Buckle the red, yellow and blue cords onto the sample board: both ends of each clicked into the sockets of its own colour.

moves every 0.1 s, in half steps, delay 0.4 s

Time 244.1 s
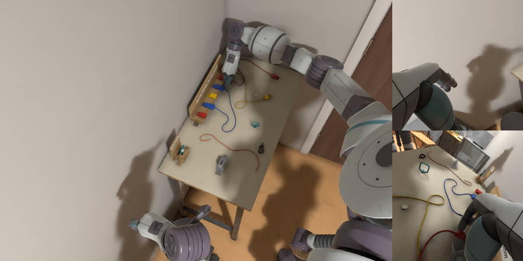C560 R532833507499600499455499410009t525538632i526580635m509556578e616761458 L466753303501600499590499457119t521514652i530370654m506370654e490756192

R490500506
R500500500
R503500501
hold
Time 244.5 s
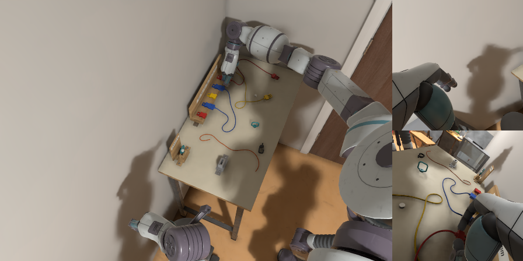C560 R530832508499600499456499410009t524539632i526580635m509556578e613760458 L466753302500600499590499457119t521514652i530370654m506370654e490756192

hold
hold
hold
hold
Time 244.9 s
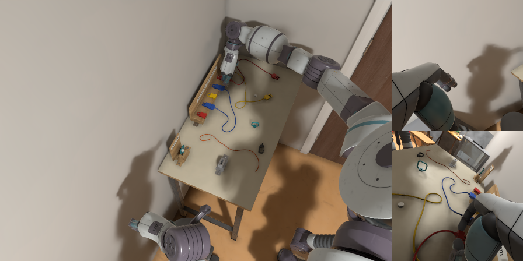C560 R529832508499600499455499410009t525539632i526580635m509556578e613760458 L466753303501600499590499457119t521514652i530370654m506370654e490756192

R497500502t502515494i503484492m500499502
R495500503t503525488i505475485
R492500505t503529485i506471482
R488500508t503530484i506470481m500500499
R484500508
R482500509
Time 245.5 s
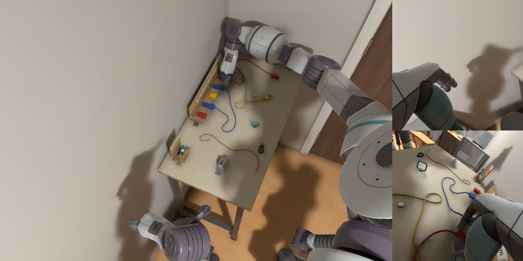C560 R529832508500600499455499410009t525539632i526580635m509556579e613760458 L466753302501600499590499457119t521514652i530370654m506370654e490756192

R484500508t503529482
R484502508
hold
R487502509
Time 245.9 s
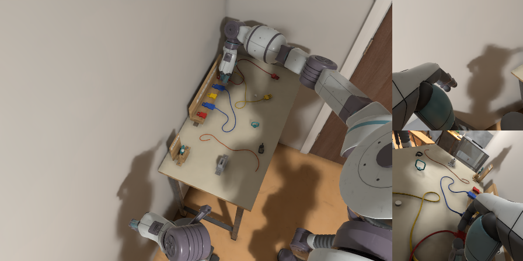C560 R528832509500600499455499410008t526540633i526580635m509555579e610760458 L466753302500600499590499457119t521514652i530370654m506370654e490756192

hold
hold
R483502511
R480502510
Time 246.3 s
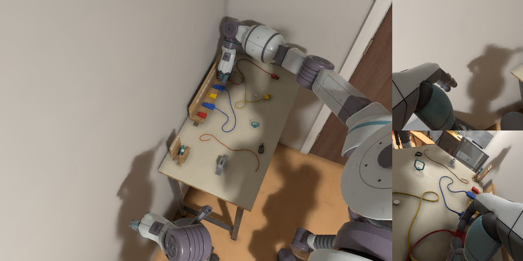C560 R527832509500600499456499410008t528540633i527580635m509555579e607760457 L466753302500600499590500457119t521514652i530370654m506370654e490756192

hold
R484504508
hold
hold
R492504505498502501500t500523487i504476487
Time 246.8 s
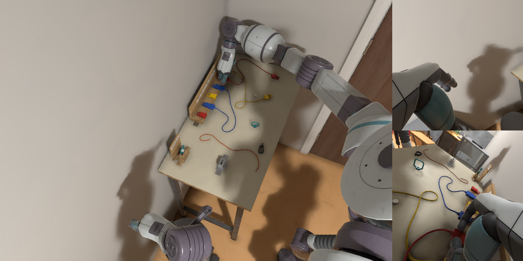C560 R526832510500600499456499410007t529540634i527580635m509555579e605759457 L466753302500600500590500457119t521514652i530370654m506370654e490756192

R498504501t499508496i501491496
R502504499t500499500i501500500
R505504497i500501500
R506504498t500499500
R506504498t500498500i499502500
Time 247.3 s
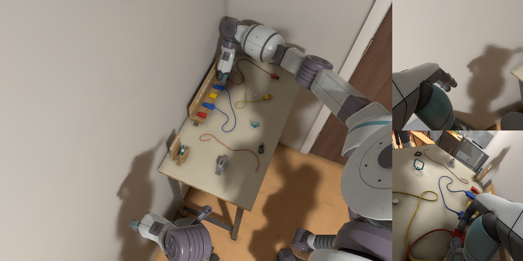C560 R526832510500600499456499410007t529540634i527580635m509555579e605759457 L466753302500600500590499457119t521514652i530370654m506370654e490756192

R505502497500502500500t500496500i499504500
R510502494t501496500
R516504492500502500500t501496500i500502500
R519504488502504499500t496501500i500498500m500499514
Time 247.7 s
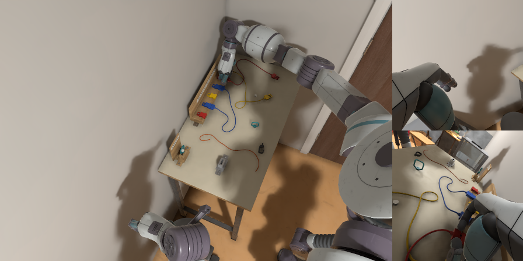C560 R527832509500600499456498410009t529539633i527581635m509555579e608760457 L465753302501600499590499457119t521514652i530370654m506370654e490756192

R517506489t495505500i500494500
R512504492500502500500t496510500i501491500
R507502496500502500500t499509500i501489500
R502500499t501504497i501494497m500500499
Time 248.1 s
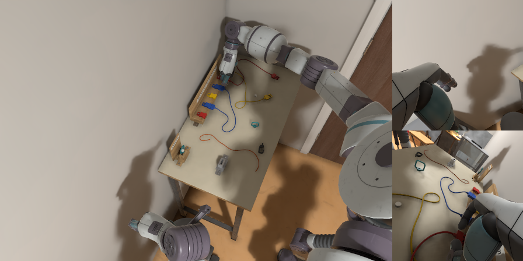C560 R529832508500600499455499411014t529535633i526584635m509555579e612761458 L465753303501600499590499457119t521514652i530370654m506370654e490756192

R497500502t500493500i500499500m500500501
R492500505t500495501i500499501
R485500507t499500502m500500501
R481500507
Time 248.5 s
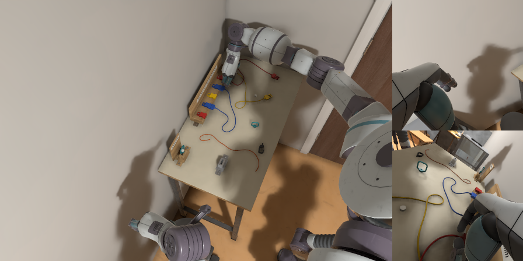C560 R532833507500600500453500412002t524543633i527575635m509554592e618762458 L466753303501600499590499457119t521514652i530370654m506370654e490756192

R479500508t499503499i500498499
R473502510t500513493i502488493m500500497
R473502510t501522488i504479487m500499496
Rt501522488i504479487
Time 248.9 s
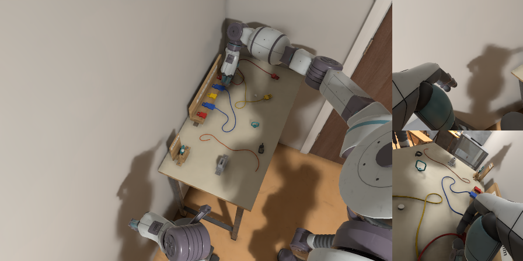C560 R530833507500600500452500412004t525539634i527573636m509554593e615762458 L466753303500600499590499457119t521514652i530370654m506370654e490756192

Rt499516492i503482489m500500496
Rt499514494i503483491m500500496
R479502511t499510496i502488494m500500498
R487502506t499503499i500496498m500499501
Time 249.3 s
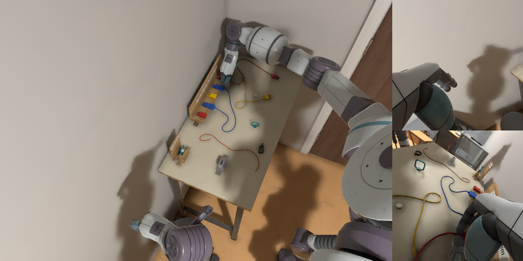C560 R529833508501600500453501412000t528546631i528570635m509554591e613762457 L466753302500600500590500456119t521514652i530370654m506370654e490756192

R495502503t500499499i500500499m500500503
R503504498i499501499
R508500495t500498500i500502500
R510492494
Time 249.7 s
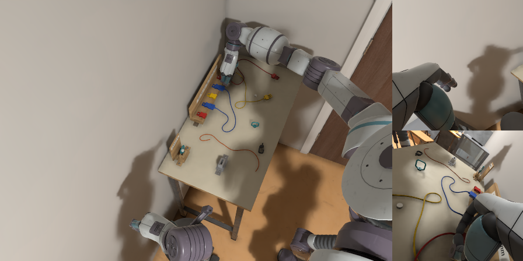C560 R530833508500600501454501411000t528547631i528570635m509554586e613762457 L466752302500600500590500457119t521514652i530370654m506370654e490756192

R516480492t500497500i500504500
R539468482500498500500t498492501i498509500m500500502e562484512
R564464471500492500500t497487503i498511500m500500503
R587476458498474501500t497486503i498512501m500501503
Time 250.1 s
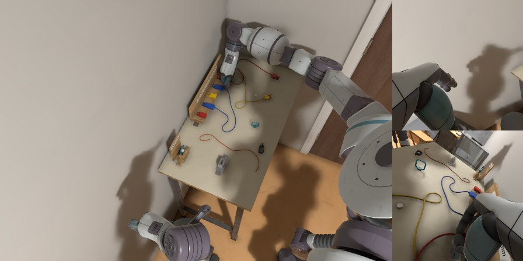C560 R530833507500600501453500412000t528546630i528570634m509553589e616762458 L465753302501600499590499457119t521514652i530370654m506370654e490756192

R601494447498456501500i499508500
R604512443499438498500i499505500
R599526444499428498500t499499500
R583534452496428498500e534482502
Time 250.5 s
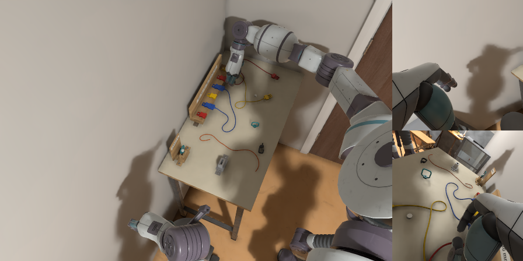C560 R538827503500600501455501411008t527538632i526579635m509553591e629759459 L465753303501600499590499457119t521514652i530370654m506370654e490756192

R568532461498436497500
R547520473498454497500
R529512482499474498500
R515504493499490498500
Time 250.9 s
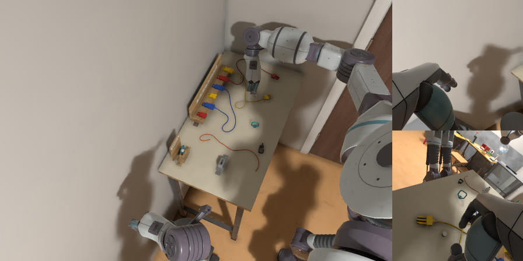C560 R557828493500600502488502401022t525529634i525587635m509554593e646755460 L466753302501600499590499457119t521514652i530370654m506370654e490756192

hold
hold
hold
R503508498500494500500
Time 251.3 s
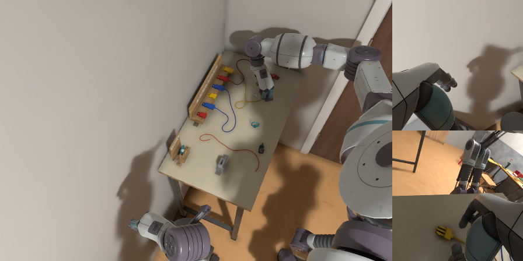C560 R570833485500600501529501404022t524529634i525588635m509554593e651752460 L466753303501600499590499457119t521514652i530370654m506370654e490756192

R508516495500490500500t500502500i500498500
R510524494500490500500t500505499i501495500
R508526495500492500500
R503524498t500504500i501495500
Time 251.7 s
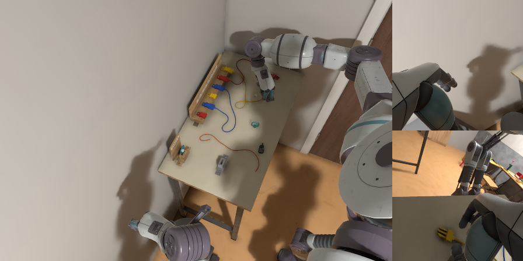C560 R571833485501600500530500405022t524529634i525588635m509554593e651752460 L465753303501600499590499457119t521514652i530370654m506370654e490756192

R500518500i500495500
R500510500i500495500
Rt499502500i500495500
Rt500501500i500501500
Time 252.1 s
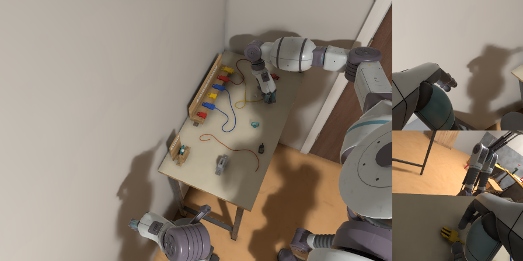C560 R573838484500600500537500407016t524533633i526584635m509554593e651753459 L466753303501600499590499457119t521514652i530370654m506370654e490756192

Rt500501499i500498499m500500499
Rt501505497i501494497m500500496
Rt501508496i502491496
Rm500500496
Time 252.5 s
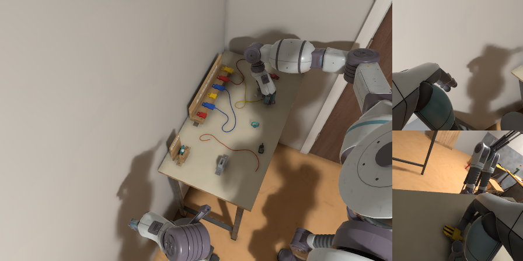C560 R573840484500600500537500407011t524535634i526579635m509554593e650754459 L465753303501600499590499457119t521514652i530370654m506370654e490756192

Rt501509497i502491497m500500496
Ri501491497m500500496
R500498500m500500496
R500482500m500500496
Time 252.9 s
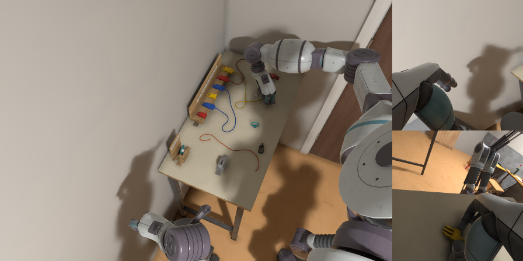C560 R573840484500600500537500407010t524536632i526577634m509555589e650754459 L465753303501600499590499457119t521514652i530370654m506370654e490756192

R500458500500502500500
R497424499500510500500m500500496
R494402499500524500500
R486398497500544500500
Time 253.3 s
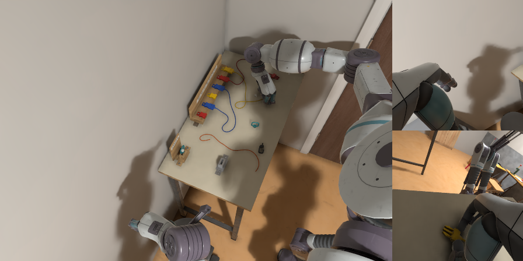C560 R573840484500600500537500407009t524536633i527577635m509555585e651754459 L466753303501600499590499457119t521514652i530370654m506370654e490756192

R478414495498564501500m500501498
R471446495498574501500e538448504
R468476494498578501500e542444502
R466492495497580502500
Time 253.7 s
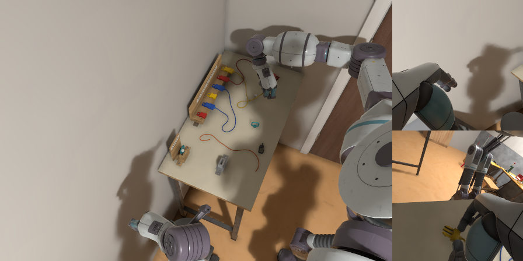C560 R572826484501600501529501404009t524536633i526577635m509555580e655747461 L465753303501600499590499457119t521514652i530370654m506370654e490756192

R466498495498580504500
R468498494499580503500
R468500494499580503500
R466500495500580504500
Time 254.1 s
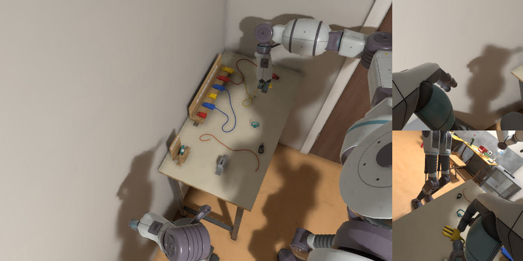C560 R567813483501600501486501401010t524536633i526577635m509556578e663736462 L466753302501600499590499457119t521514652i530370654m506370654e490756192

R468502494500578504500
R471500495500568504500
R476502496500560504500
R479502497501554502500
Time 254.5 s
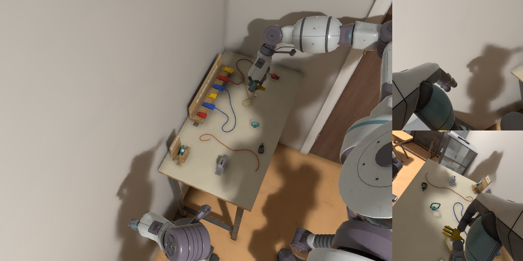C560 R559813481502600500427502431010t524536633i526577635m509556578e670721461 L466753303501600499590499457119t521514652i530370654m506370654e490756192

R481502496501546502500
R481502496502540503500e500482500
R483500496502538503500
R485500495501538502500
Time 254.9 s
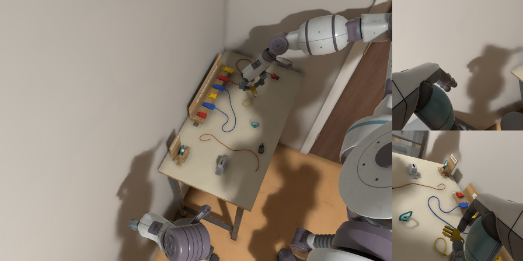C560 R553813480502600500403501476010t524536633i526577635m509556578e672706461 L465753302501600499590499457119t521514652i530370654m506370654e490756192

R485502495500540500500e506524498 Le499502498
R482500497500542500500e509540499
R479498497501544502500e503542501
R479500497501548502500
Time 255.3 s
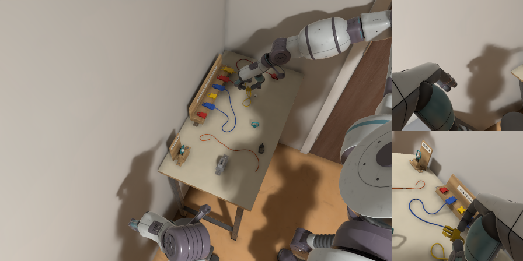C560 R549813479501600500400501504010t524536633i526577635m509556578e672702461 L465753303500600499590499457119t521514652i530370654m506370654e490756192

R473502496500562500500
R468500494500574500500
R465500494503580501500e463630498
R467502493502580499500e442646492
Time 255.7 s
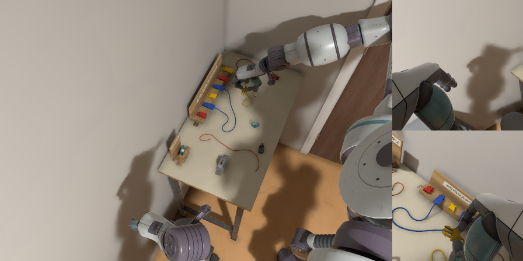C560 R545813478501600500407501537010t524536633i526577635m509556578e673709461 L466753303500600499590499457119t521514652i530370654m506370654e490756192

R467500493502580499500
R467504493501580497500
R465512494501578497500
R465526494501578497500
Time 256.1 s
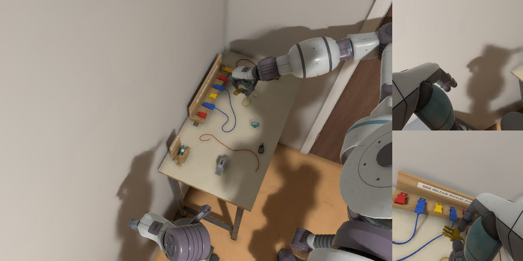C560 R539813478500600499438500578010t524536633i526577635m509556578e668729461 L466753303500600499590499457119t521514652i530370654m506370654e490756192

R466554495500576496500e380606461
R467576497500568496500e391590456
R473580498501550497500e418568460
R480570499501530497500
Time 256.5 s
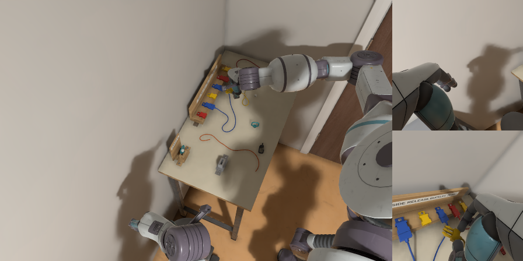C560 R532813477498600500492500600010t524536633i526577635m509556578e650759457 L466753303500600499590499457119t521514652i530370654m506370654e490756192

R488546500501514497500
R494522502
hold
R500504500
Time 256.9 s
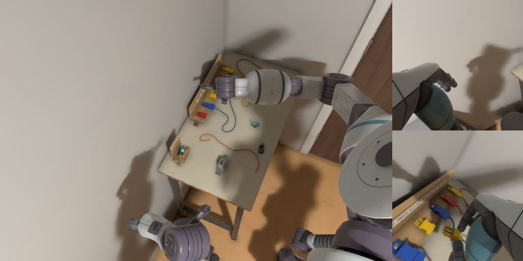C560 R525826477499600500539501592010t524536633i526577635m509556578e629778449 L465753303500600499590499457119t521514652i530370654m506370654e490756192

hold
hold
hold
R498500501498502501500
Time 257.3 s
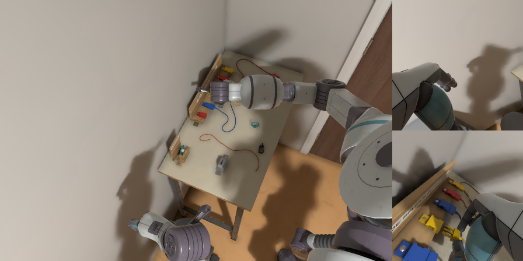C560 R523833477500600500545500589010t524536633i526577635m509556578e625782446 L466753303500600499590499457119t521514652i530370654m506370654e490756192

R495500503497504499500
R494500502
R493498500
R494498502
R494498502
R494498502
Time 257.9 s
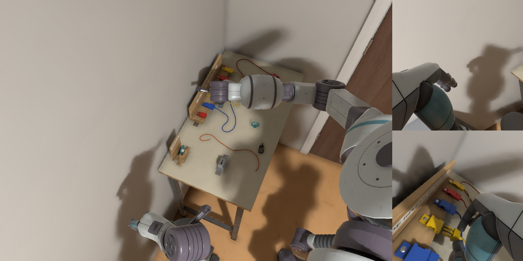C560 R523833478500600499546501589010t524536633i526577635m509556578e624782446 L466753303500600499590499457119t521514652i530370654m506370654e490756192

R492500503
R492500505
R491502504
R491500504
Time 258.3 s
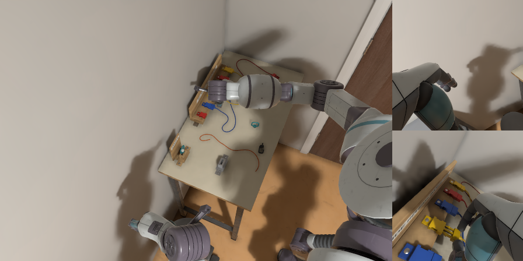C560 R522833478500600499547501588010t524536633i526577635m509556578e623782446 L466753303501600499590499457119t521514652i530370654m506370654e490756192

R491500504
R489500505
R489500505
R491500504
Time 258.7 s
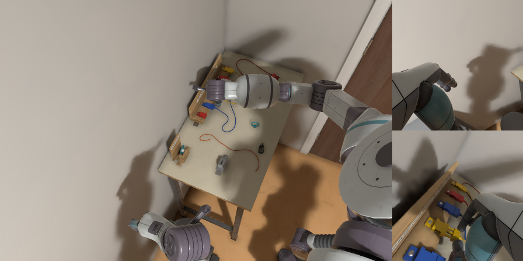C560 R520833479500600499547501588010t525536633i526577635m509556578e621782445 L465753303501600499590499457119t521514652i530370654m506370654e490756192

R492500503
Rt502509498i502490496
hold
R497502499
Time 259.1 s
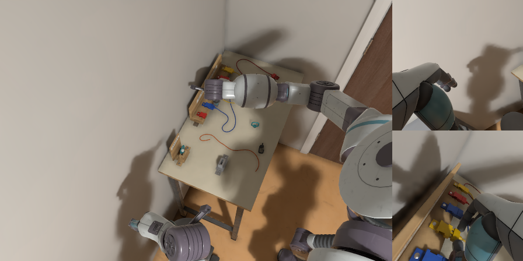C560 R518833480500600499547501588010t525536633i526577635m509556578e619782445 L466753303500600499590499457119t521514652i530370654m506370654e490756192

R497504499500500500500
hold
hold
hold
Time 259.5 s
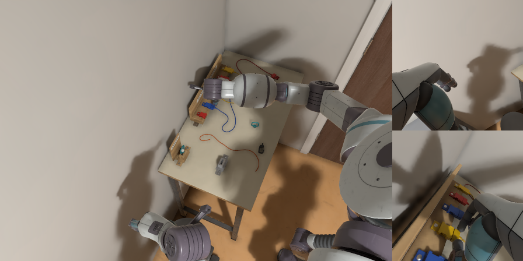C560 R517832480500600499547501588009t525537633i526577636m509556578e618782445 L466753303500600499590499457119t521514652i530370654m506370654e490756192

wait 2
R496504500t501516493i503482490m500500502
R492504503t503527487i506473483
R491506504t504531483i507470479m500500501
R486506504t505532482i507469479
R483506506m500500499
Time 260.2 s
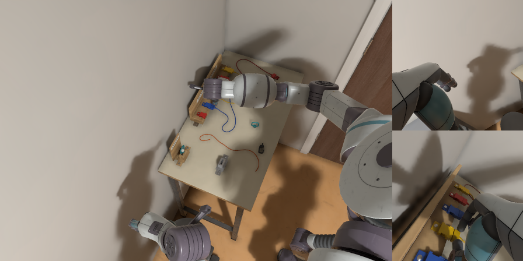C560 R517832480500600499547501588009t525537633i527577636m509556578e618782445 L466753302500600499590499457119t521514652i530370654m506370654e490756192

R479506508t505532481
R476506511
R473506510
R478508510
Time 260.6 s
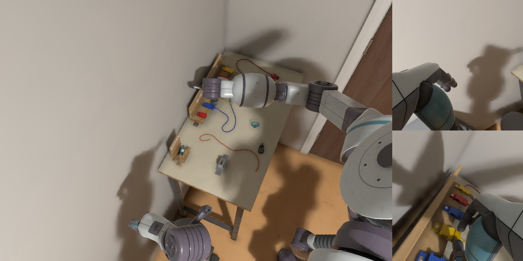C560 R516832481500600499547501588009t524537634i526578636m509556580e616782445 L466753302500600499590499457119t521514652i530370654m506370654e490756192

hold
hold
R491508504t505517492i503482491
R498508501t501500500i500499500
